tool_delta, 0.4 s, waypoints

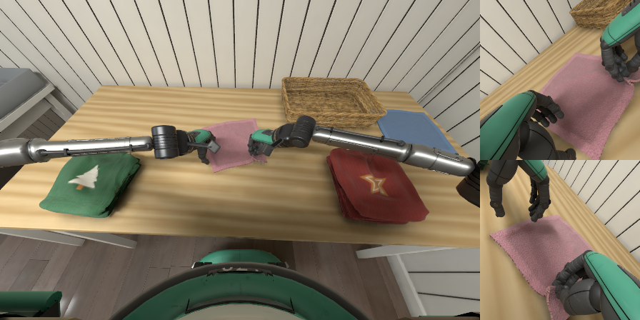R 58 475 358, -13 99 -2, -61 -6 79, 0, tips 14 53 119, 21 60 126, 4 53 123, -12 52 122, -27 54 109. L -108 451 343, 11 99 5, -19 7 -98, 50, tips 15 -15 124, 21 -79 125, 4 -80 125, -12 -79 122, -28 -82 109. Base. Head 0 49. Camera 500, 0 82 57, 100 0 0

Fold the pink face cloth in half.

R501500501t505518490i499478491m501495498r500501500l500502500 L501499492500500500501t500500500i500500500m500500500r500500500l500500500 B500500500 E500500
